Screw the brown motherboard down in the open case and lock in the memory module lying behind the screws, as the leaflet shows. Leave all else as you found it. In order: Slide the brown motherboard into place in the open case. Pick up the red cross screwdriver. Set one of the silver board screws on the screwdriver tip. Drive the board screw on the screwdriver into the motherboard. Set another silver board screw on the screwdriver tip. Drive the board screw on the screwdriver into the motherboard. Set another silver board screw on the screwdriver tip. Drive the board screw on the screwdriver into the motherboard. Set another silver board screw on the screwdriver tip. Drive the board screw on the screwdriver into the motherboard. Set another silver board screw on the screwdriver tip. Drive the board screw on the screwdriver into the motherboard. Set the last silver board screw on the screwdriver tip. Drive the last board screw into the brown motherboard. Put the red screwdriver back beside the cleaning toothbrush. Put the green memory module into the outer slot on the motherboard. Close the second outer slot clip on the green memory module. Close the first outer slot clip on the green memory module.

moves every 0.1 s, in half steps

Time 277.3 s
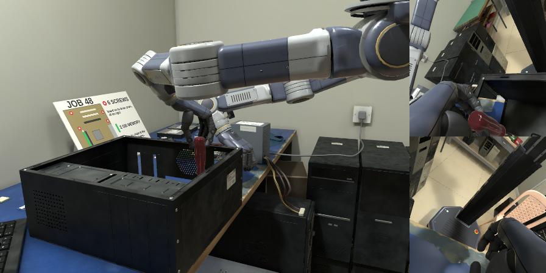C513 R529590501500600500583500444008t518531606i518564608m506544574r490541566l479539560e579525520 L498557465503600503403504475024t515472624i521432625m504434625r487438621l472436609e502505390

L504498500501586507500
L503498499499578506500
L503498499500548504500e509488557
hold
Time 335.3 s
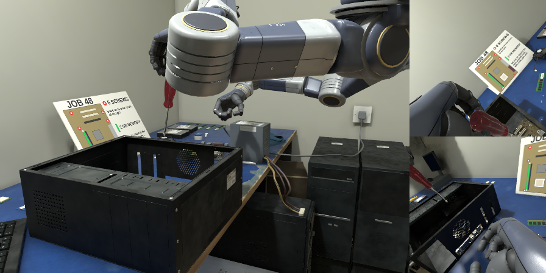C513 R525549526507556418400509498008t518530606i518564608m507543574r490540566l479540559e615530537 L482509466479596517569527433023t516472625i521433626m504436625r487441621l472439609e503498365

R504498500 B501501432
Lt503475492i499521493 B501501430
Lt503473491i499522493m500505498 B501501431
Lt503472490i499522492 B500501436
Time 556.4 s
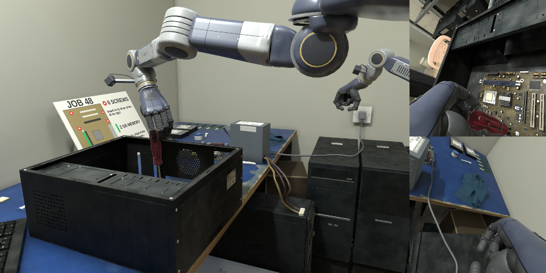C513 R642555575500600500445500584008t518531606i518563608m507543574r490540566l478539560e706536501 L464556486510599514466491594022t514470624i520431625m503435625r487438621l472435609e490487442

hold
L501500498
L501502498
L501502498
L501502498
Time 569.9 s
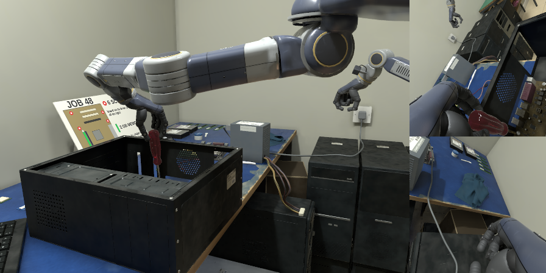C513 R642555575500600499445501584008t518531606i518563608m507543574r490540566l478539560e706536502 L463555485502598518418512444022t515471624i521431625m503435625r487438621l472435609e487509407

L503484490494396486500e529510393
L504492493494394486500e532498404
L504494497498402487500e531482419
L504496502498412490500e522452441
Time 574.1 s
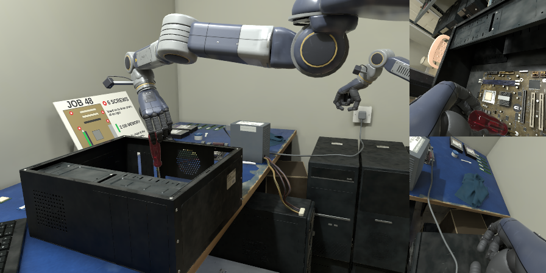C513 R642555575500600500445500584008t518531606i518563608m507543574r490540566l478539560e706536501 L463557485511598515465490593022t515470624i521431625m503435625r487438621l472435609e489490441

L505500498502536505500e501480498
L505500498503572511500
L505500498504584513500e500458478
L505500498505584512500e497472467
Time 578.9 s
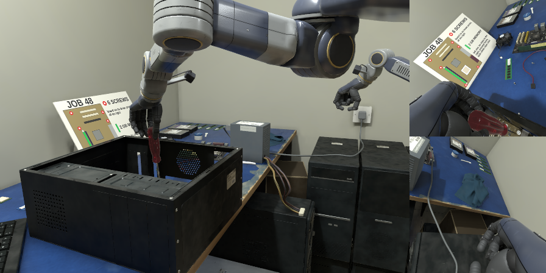C513 R642555574500600500445500584008t518531606i518563608m507543574r490540566l478539560e706536502 L463554484501600509555507417022t514470624i521431625m503435625r487438621l472435609e495483383

L503498499497442492500e487512520
R501500498 L502498501497442492500
L500498500497428492500
L500498500494412490500
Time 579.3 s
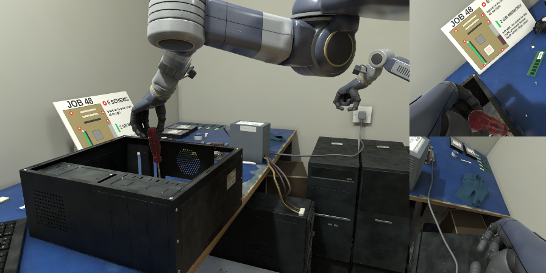C513 R642555574500600500445500584008t518531606i518563608m507543574r490540566l478539560e705536502 L463554484503600508588501452022t514470624i521431625m503435625r487438621l472435609e492484390

L502496501495400488500e472490593
L504498502494394486500
L504498502494392486500e482500608
L502498501492392485500
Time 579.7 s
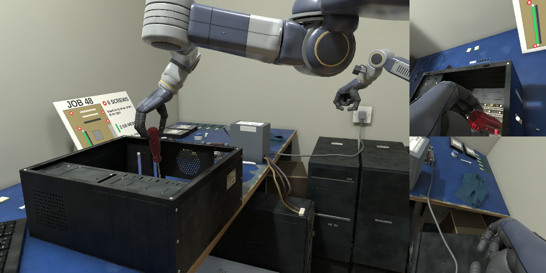C513 R642555575500600500445500584008t518531606i518563608m507543574r490540566l478539560e705536502 L464553484507599509595491529022t514470624i521431625m503435625r487438621l472435609e487484410

L501498498492392485500
L504500497492392485500e501520589
L504500497493392483500e509494586
L503500499493392483500e518472582
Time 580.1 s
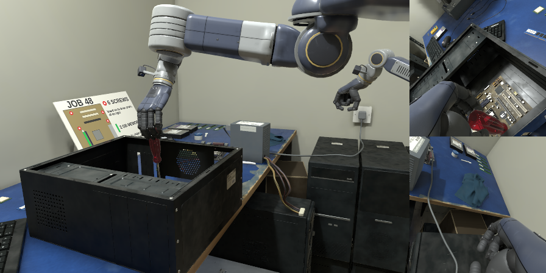C513 R642555575500600500445500584008t518531606i518563608m507543574r490540566l478539560e706536502 L464554484510599510542486590022t514470624i521431625m503435625r487438621l472435609e487486429

L500498500494392486500e520478574
L499494502495392488500e513510557
L500500500496422491500
L501512498498466495500
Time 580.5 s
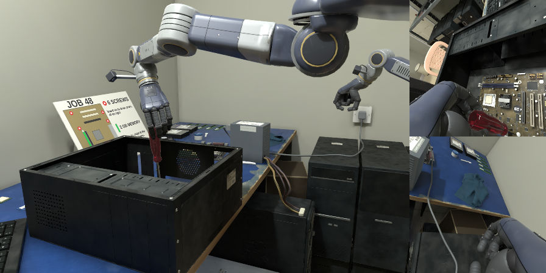C513 R642555575500600500445500584008t518531606i518563608m507543574r490540566l478539560e706536501 L463554485510599513468490594022t514470624i521431625m503435625r487438621l472435609e489486441

L501514498
L503508499
L503504499
hold
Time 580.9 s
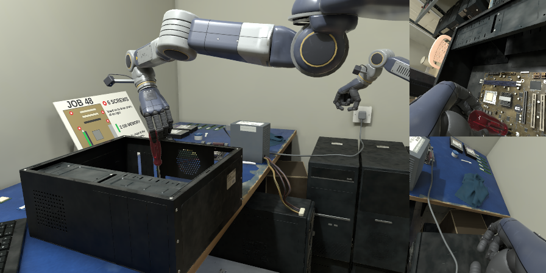C513 R642555575500600500445500584008t518531606i518563608m507543574r490540566l478539560e706536501 L464556485511598514465491593022t514470624i521431625m503435625r487438621l472435609e489488441

hold
Lt506464484i500527489
L502500496
L502502496
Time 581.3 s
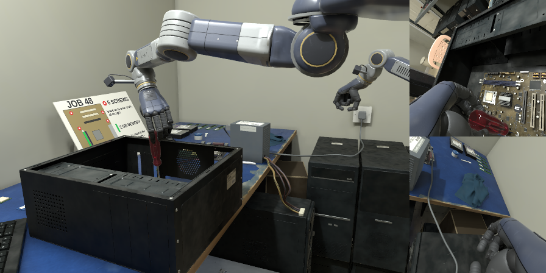C513 R642555575500600500445500584008t518531606i518563608m507543574r490540566l478539560e706536501 L463556485511598514465491593022t514470624i525432625m504435625r487438621l472435609e489488441

L504502497
L503502499
L501502498
L501502498
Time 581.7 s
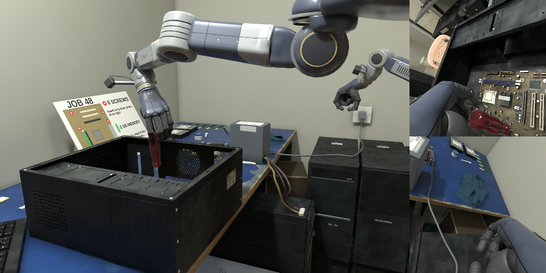C513 R642555575500600500445500584008t518531606i518563608m507543574r490540566l478539560e706536501 L464557486511598514465491593021t514470624i526432625m504435625r487438621l472435609e489489441

hold
Lt508464484i494527489
hold
hold
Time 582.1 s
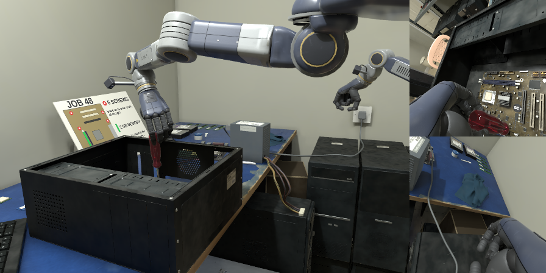C513 R642555575500600500445500584008t518531606i518563608m507543574r490540566l478539560e706536501 L464558486511598514465491593022t516471624i520431625m503436625r487438621l472435609e489489441

L502492496
L502490496
L502492496t501463483i501527489m502508496
L504496497
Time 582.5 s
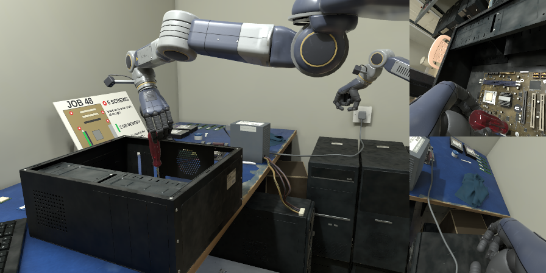C513 R642555575500600500445500584008t518531606i518563608m507543574r490540566l478539560e706536501 L464556485511598514465491593021t520471624i518431624m503438624r487438621l472435609e489488441

L503498499
Lt499464483
hold
hold
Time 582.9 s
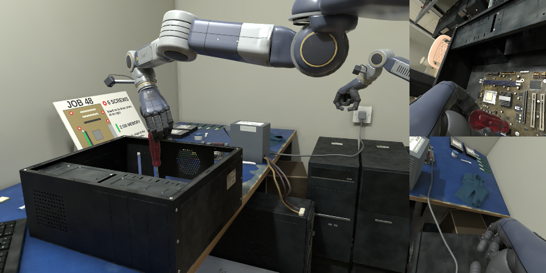C513 R642555575500600500445500584008t518531606i518563608m507543574r490540566l478539560e706536501 L464556486511598514465491593021t520471624i517431624m504437624r487438621l472435609e489488441

L504498505t498464483
L507496513
L506496510t497464483
hold
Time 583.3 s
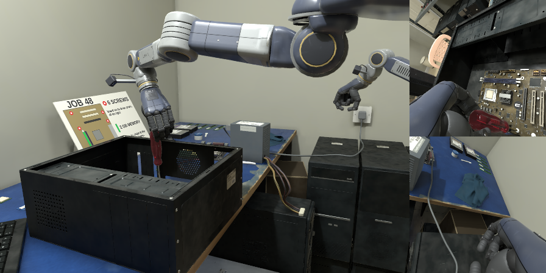C513 R642555575500600500445500584008t518531606i518563608m507543574r490540566l478539560e706536501 L464556488511598514465491593022t518470624i517431624m503437624r487438621l472435609e490489443

hold
hold
hold
L503498495
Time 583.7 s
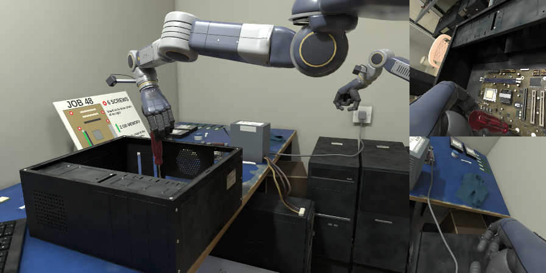C513 R642555575500600500445500584008t518531606i518563608m507543574r490540566l478539560e706536501 L464556488511598514465491593022t516470624i517431624m503436625r487438621l472435609e490489443

L502500492
L502502492t500464484i503528489e500496504
L502502496
L503502499
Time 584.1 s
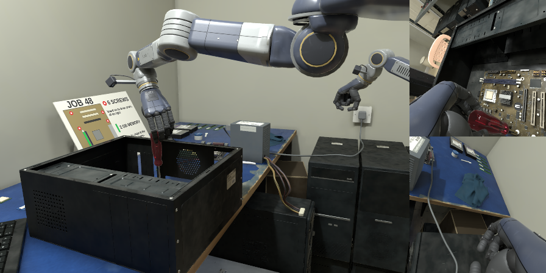C513 R642555575500600500445500584008t518531606i518563608m507543574r490540566l478539560e706536501 L464557487511598514465490593022t512470624i521432625m504434625r487438621l472435609e490488442

hold
Lt508465485i498525490m500513495
hold
Lt511465484
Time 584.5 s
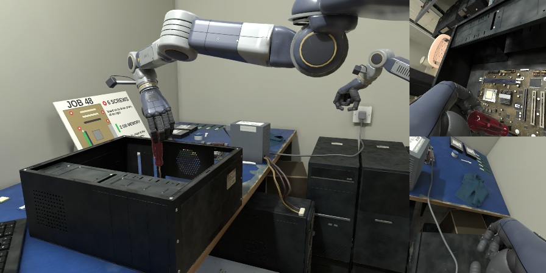C513 R642555575500600500445500584008t518531606i518563608m507543574r490540566l478539560e706536501 L464557487511598514465491593022t509470623i521433624m503434625r487438621l472435609e490488442

hold
hold
L502494496
L501492494
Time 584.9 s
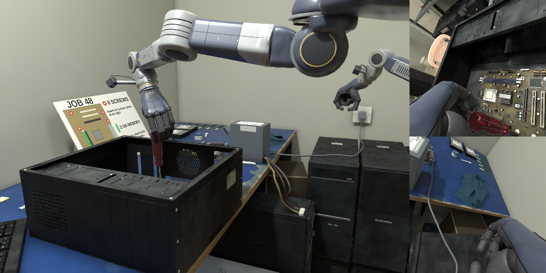C513 R642555575500600500445500584008t518531606i518563608m507543574r490540566l478539560e706536501 L465557487511598514466491593022t512471624i520432624m503435625r487438621l472435609e490488442

L501494489t508463483i500526490
L501498485
L500498487
hold
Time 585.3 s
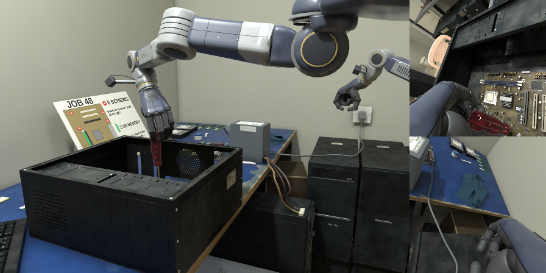C513 R642555575500600500445500584008t518531606i518563608m507543574r490540566l478539560e706536501 L464556485511598514465491593022t512471624i524433624m504435625r487438621l472435609e489487440

hold
Lt509463483
hold
hold
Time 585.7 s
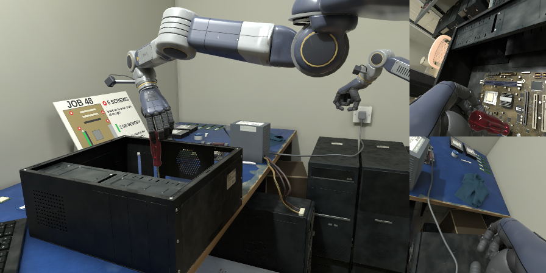C513 R642555575500600500445500584008t518531606i518563608m507543574r490540566l478539560e706536501 L464556485511598514465491593022t513471624i524433624m504435625r487438621l472435609e489487440

L504498500t510463483m501511496
L507498504
hold
hold
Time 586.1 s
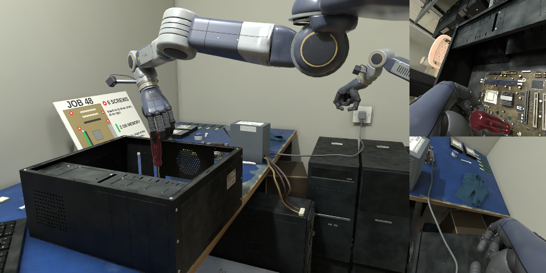C513 R642555575500600500445500584008t518531606i518563608m507543574r490540566l478539560e706536501 L465556485511598514465491593022t516471624i524433625m504436625r487438621l472435609e489487440

hold
L504496502
L506496505
Lt506463483m500509496
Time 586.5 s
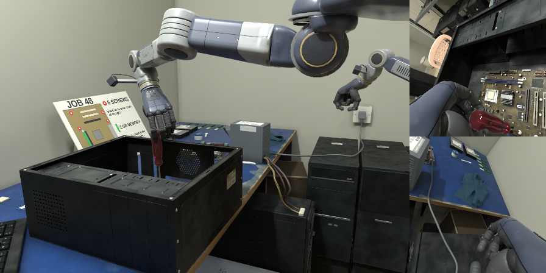C513 R642555575500600500445500584008t518531606i518563608m507543574r490540566l478539560e706536501 L466556486511598514466491593022t516471624i524433625m504436625r487438621l472435609e489487441

hold
hold
hold
L502500496
L502502496
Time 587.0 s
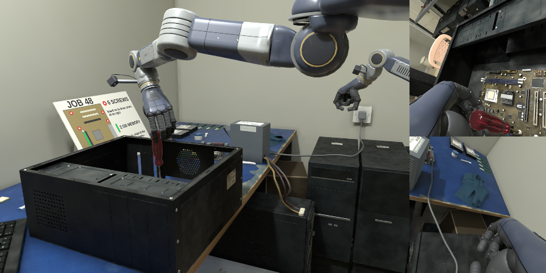C513 R642555575500600500445500584008t518531606i518563608m507543574r490540566l478539560e706536501 L466556486511598514465491593022t516471624i524433625m504436625r487438621l472435609e489487441

L504502497
L503502499
L501502498
Lt507464483m501508496
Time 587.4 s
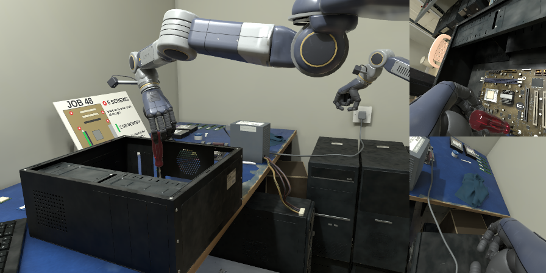C513 R642555575500600500445500584008t518531606i518563608m507543574r490540566l478539560e706536501 L466557486511598514466491593022t516471624i524433625m504436625r487438621l472435609e489488441

hold
hold
L497500496504536502500t507463483i496527489
L493502492505574503500e500476491
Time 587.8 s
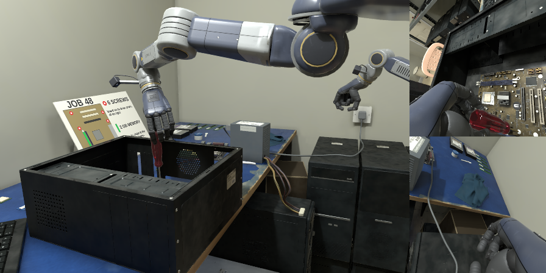C513 R642555575500600500445500584008t518531606i518563608m507543574r490540566l478539560e706536501 L465557486513598513484489598022t517471624i524432625m504436624r487438621l472435609e489487441

L495502493506586505500e500466482
L501502494504584509500e496476469
L503502495505584512500e489496456
L500502496505584512500e487508446
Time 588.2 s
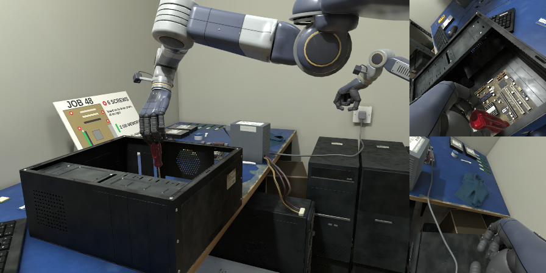C513 R642555575500600500445500584008t518531606i518563608m507543574r490540566l478539560e706536501 L465557485513599508548486587022t517471624i524432625m504436624r487438621l472435609e488482433

L500502496505584512500e489510443
L499502497505584512500e492508442
L499502497505584512500e494514434
L500502496506582510500
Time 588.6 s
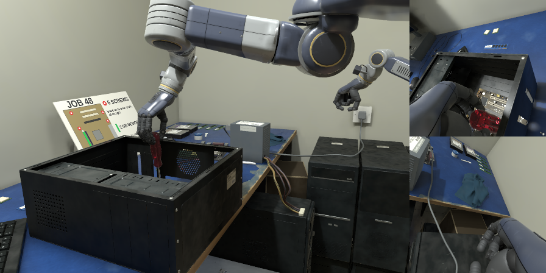C513 R642555575500600500445500584008t518531606i518563608m507543574r490540566l478539560e706536502 L464557484509600505592490539022t517471624i524432625m504436624r487438621l472435609e486483418

L500502496506582510500
L499502497505584512500t507462482
L499502497505584512500e514498426
L499502497506584510500
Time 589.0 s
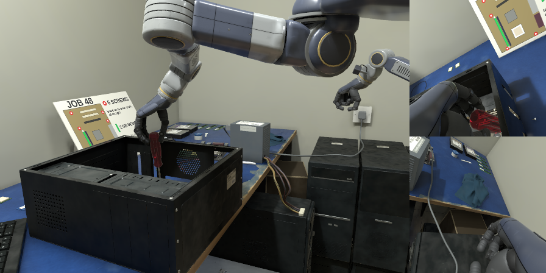C513 R642555575500600500445500584008t518531606i518563608m507543574r490540566l478539560e706536502 L464557484503600504597498475022t517471624i524432625m504436624r487438621l472435609e488483401

L497502496506584510500e522502428
L497502496506582510500
L499502497504570509500
L497502496503558506500e512500472
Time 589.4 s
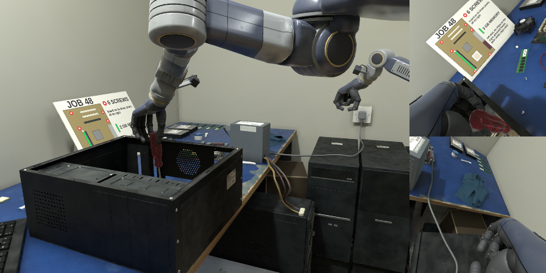C513 R642555574500600500445500584008t518531606i518563608m507543574r490540566l478539560e705536502 L464558484499600506567506426022t517471624i524432625m504436624r487438621l472435609e493483388

L496502498503554506500
L496502498503552506500
L496502498503552506500e503566477
Re499500502 L496502498503552506500e505606478
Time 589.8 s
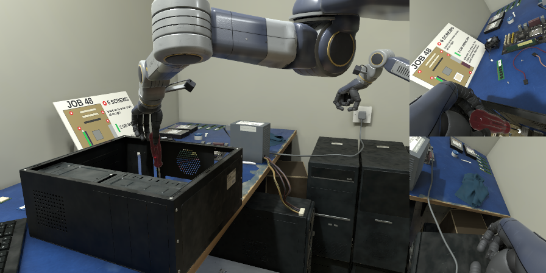C513 R642555575500600500445500584008t518531606i518563608m507543574r490540566l478539560e705536502 L463558485497599510531510406022t518471624i524432625m504436624r487438621l472435609e494490382

L498500499503560506500e505632494
L499500497505570507500e503622520
L501502498504578509500
L502502501503584511500
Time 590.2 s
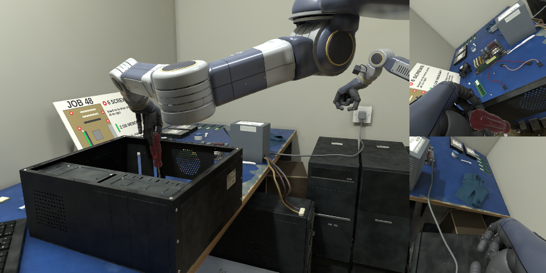C513 R642555574500600500445500584008t518531606i518563608m507543574r490540566l478539560e705536502 L463558485497599515477514404021t518471624i524432625m504437624r487438621l472435609e495513385

L502500501503586511500e473510569
L502500501505584512500t506462482m500507498
L501500503505584512500e471484586
L502502501503586511500e470464597
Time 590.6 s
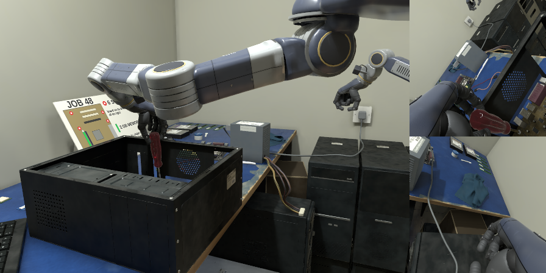C513 R642555575500600500445500584008t518531606i518563608m507543574r490540566l478539560e705536502 L463558486501598521422514438021t517471624i524432625m504436625r487438621l472435609e489514401

L502500501502566510500
L500500500500530504500
L501500498499508502500
hold
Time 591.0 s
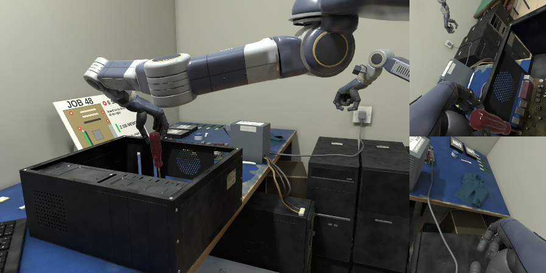C513 R642555575500600500445500584008t518531606i518563608m507543574r490540566l478539560e706536502 L463557486503598521410512458022t517471624i524432625m504436625r487438621l472435609e486510411

Lt506463483
hold
L501496498
L500488496497498501500
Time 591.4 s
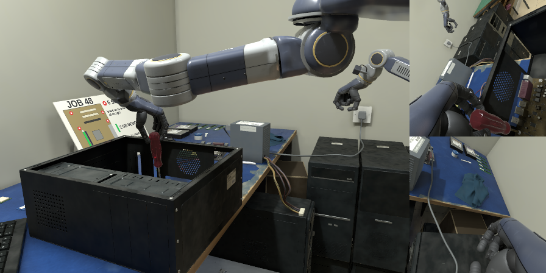C513 R642555575500600500445500584008t518531606i518563608m507543574r490540566l478539560e706536502 L463557486502598521410511457022t517471624i524432625m504436625r487438621l472435609e486510411

L498480495497466496500
L499478493496422491500e516506413
L501482489496398487500e527504392
L502488492496392487500t505464483i495526489m501507497e531498401
